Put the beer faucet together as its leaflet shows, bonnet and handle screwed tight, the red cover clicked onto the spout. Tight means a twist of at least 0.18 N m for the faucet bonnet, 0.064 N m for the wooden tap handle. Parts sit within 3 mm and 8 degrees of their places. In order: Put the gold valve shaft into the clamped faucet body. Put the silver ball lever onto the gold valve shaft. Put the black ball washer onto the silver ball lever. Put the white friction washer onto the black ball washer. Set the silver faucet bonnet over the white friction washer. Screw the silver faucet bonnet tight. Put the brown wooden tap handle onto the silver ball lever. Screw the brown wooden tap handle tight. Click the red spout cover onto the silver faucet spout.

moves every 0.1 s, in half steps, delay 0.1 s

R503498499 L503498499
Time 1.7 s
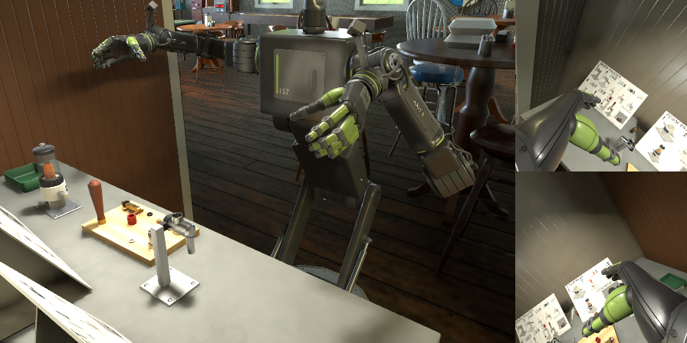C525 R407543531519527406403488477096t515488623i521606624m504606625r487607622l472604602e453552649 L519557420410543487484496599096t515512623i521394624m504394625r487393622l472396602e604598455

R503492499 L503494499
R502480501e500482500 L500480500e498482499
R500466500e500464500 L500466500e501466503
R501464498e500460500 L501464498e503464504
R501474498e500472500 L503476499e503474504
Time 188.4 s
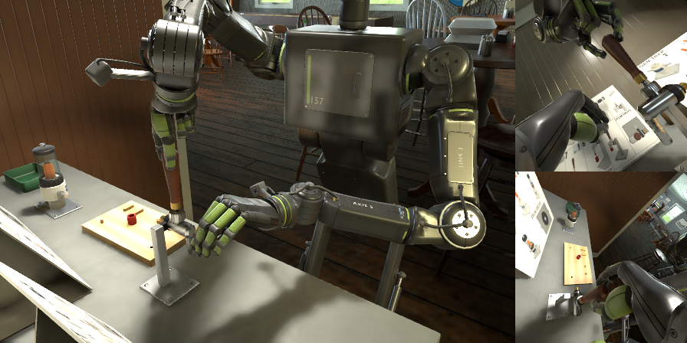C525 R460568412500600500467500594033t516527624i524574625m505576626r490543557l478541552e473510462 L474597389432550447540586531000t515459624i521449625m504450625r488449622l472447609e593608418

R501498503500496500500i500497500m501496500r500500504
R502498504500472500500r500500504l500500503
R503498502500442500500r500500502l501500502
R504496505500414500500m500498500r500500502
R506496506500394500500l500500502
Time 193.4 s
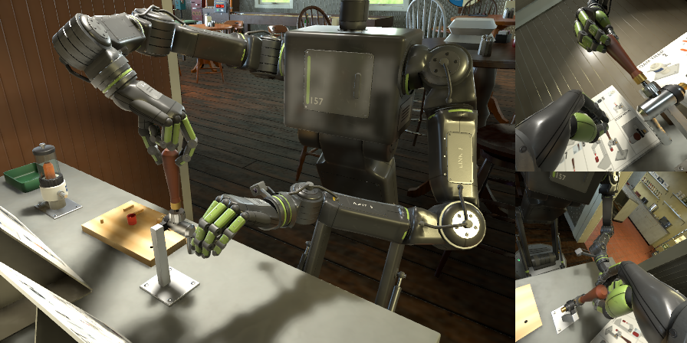C525 R459568414499600501599501487021t514533624i524568625m507569625r491540559l479539554e441523487 L473597389432550447540586531000t515459624i521449625m504450625r488449622l472447609e593608418

R510498504498608499500e477464591
R510498504497604501500t503517495r499501498l500501499e494450574
R511498502497592501500e511440551
R512498500499586502500e526428530
R510498499500580500500t505517494r500502499l500501499e545416511
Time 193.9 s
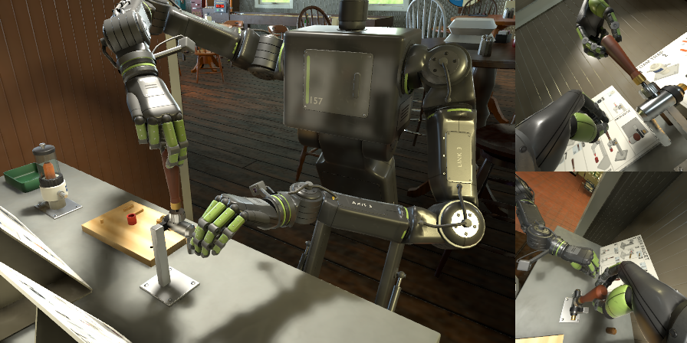C525 R460568415500600500546500411021t514532624i524568625m507569625r490541557l478541552e436512509 L473597389432550447540586530000t515459624i521449625m504450625r488449622l472447609e593608418

R511498497499578502500
R511496497499578502500
R511496497499578502500
R509496496499580502500e591430455
R510496495499584502500e563466452
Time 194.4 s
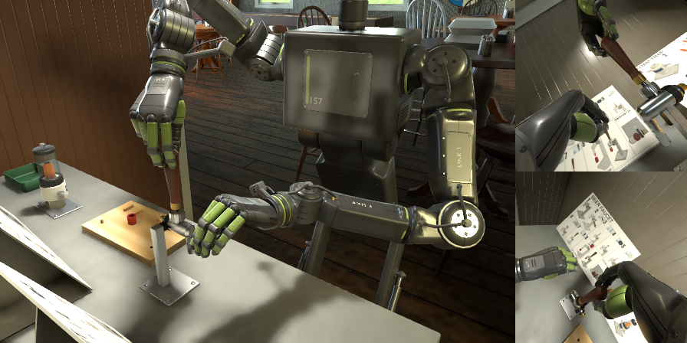C525 R461568415501600500473501404021t514532624i524567625m506568625r490543556l478542551e454488506 L473597389432550447540586530000t515459624i521449625m504450625r488449622l472447609e593608418

R509496494499594502500e531500442
R507496493499596502500e510522434
R507496493499584502500t507518494i498492498e502532436
R506496494499560502500e498532450
R505496496501530503500e499520471
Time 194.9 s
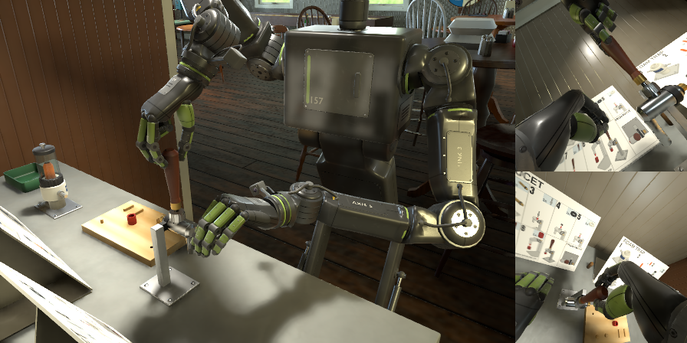C525 R462568414501600500415501448021t512533624i524567625m507569625r490543556l478542551e462487492 L473597389432550447540586530000t515459624i521449625m504450625r488449622l472447609e593608418

R504496498502510501500
Rt503514496i499495499m499492498
Rt502516494i499494498m499491497
R502496501500506500500t502516495
R503496499500520500500e493518481
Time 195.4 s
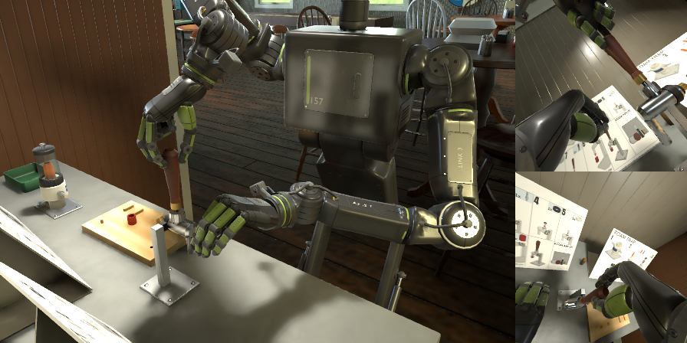C525 R462568413500600500406500466019t517534624i523566625m506570625r490543556l478542551e462490489 L473597389432550447540586531000t515459624i521449625m504450625r488449622l472447609e593608418

R501496498499538502500t502515495e487534468
R500496500500554500500t500512496i500495499
R499496502500562500500t499509497i500498500m500491498e509534451
R501496503500564500500t498510497i500499500m500490497e500548451
R501498506500562500500t498511496i500499500m500488496
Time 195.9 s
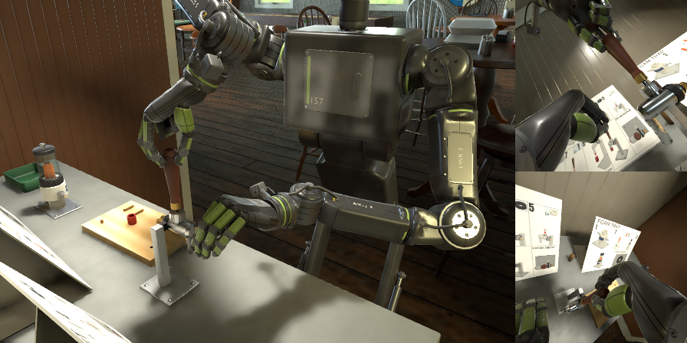C525 R462568412500600499400500504016t518536624i523563624m506571626r490543556l478542551e462496480 L474598388432551447540586531000t515459624i521449625m504450625r488449622l472447609e593608418

R500498507502552501500t498511496
R503498507502536501500
hold
R505498508501504498500t499513495i499498499m498486495
R504498509501502498500
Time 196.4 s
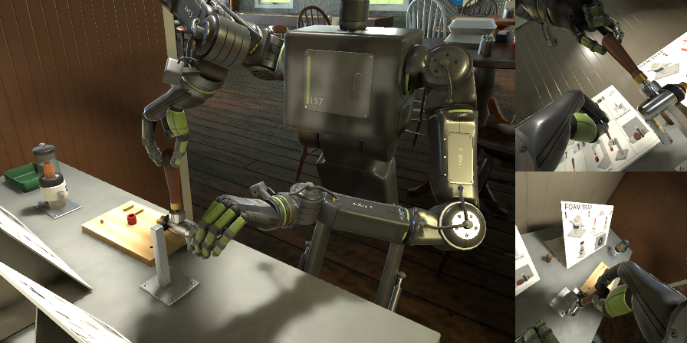C525 R461568411499600499409500542016t517537623i523563625m507572626r490543556l478542551e464502473 L473597389432551447540586531000t515459624i521449625m504450625r488449622l472447609e593608418

hold
Rt499507498i500499500m500491498
Rt500501500i501500500m500499500
Rt500498500i500502500m500502500
Rt499497500i500504500m500504500
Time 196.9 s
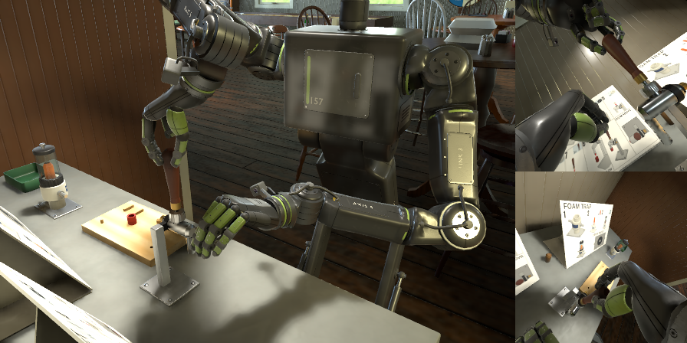C525 R461568412500600500410500543018t518536624i524564624m507573626r490543556l478542551e464502473 L474597389432550447540586531000t515459624i521449625m504450625r488449622l472447609e593608418

Rt498489500i500508500m500507499r500499501l500499501
Rt497486500i499508500m500505499r500499502
Ri499508500m499499499r500498506l501498505
Rt499495500i500502501m499495500r500499504l501499504
R500494500r500499507l501499506
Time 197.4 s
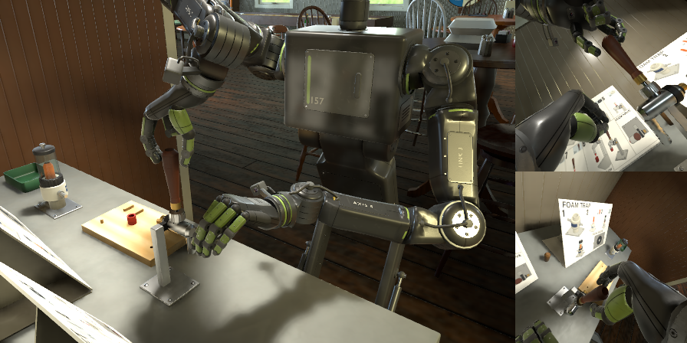C525 R461568412500600500410500543040t515521624i523575625m507577625r490541560l478540554e464502473 L474597389432550447540586531000t515459624i521449625m504450625r488449622l472447609e593608418

R502480501i500498500
R502466501m500499500r500499503l500499503
R502456504i500499500r500500502
R502456504r500500501l500500501
R501464503
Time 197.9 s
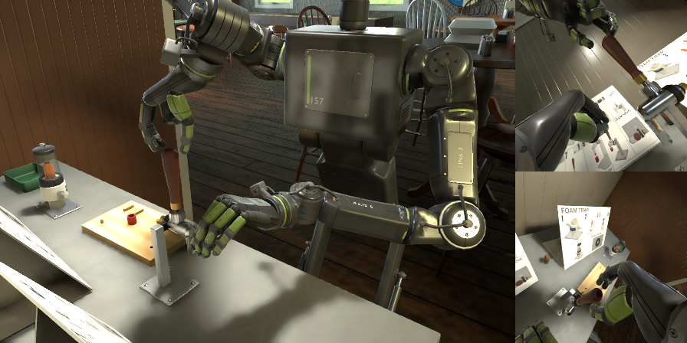C525 R461562412500600500410500543038t515520624i523574625m506574625r490540565l478539559e465500474 L474597389432550447540586531000t515459624i521449625m504450625r488449622l472447609e593608418

R501476503
R501488503
hold
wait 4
R499498502
hold
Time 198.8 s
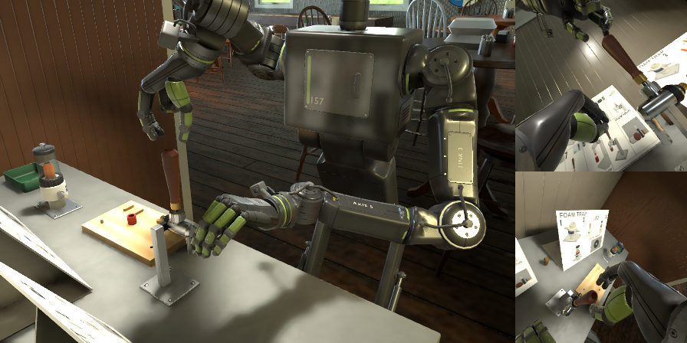C525 R461556412500600500410500543038t515520624i524573625m506574625r490540566l479539560e465499475 L474597389432550447540586531000t515459624i521449625m504450625r488449622l472447609e593608418

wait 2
Rt500499500i500501500
R502498504t500494502i499508502m499492496
Rt499483502i496519502m499478482
Rt500475500i494525499m500472462
Rt500475497i494522496m500482462
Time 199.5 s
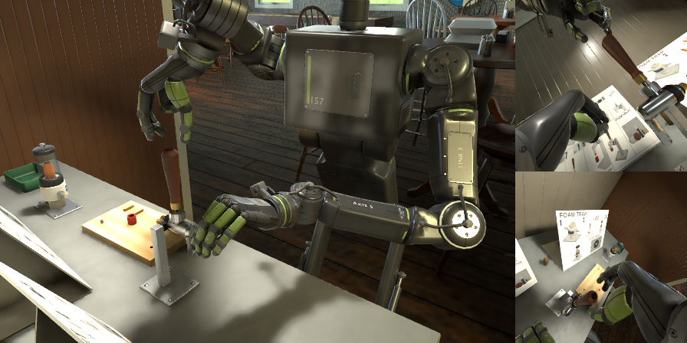C525 R461557412500600500410500543045t515513626i522583628m505562618r490540566l479539560e465499475 L474597389432550447540586531000t515459624i521449625m504450625r488449622l472447609e593608418

Ri495513496m501494472
hold
Rm501499494
R501498503i500501500
hold
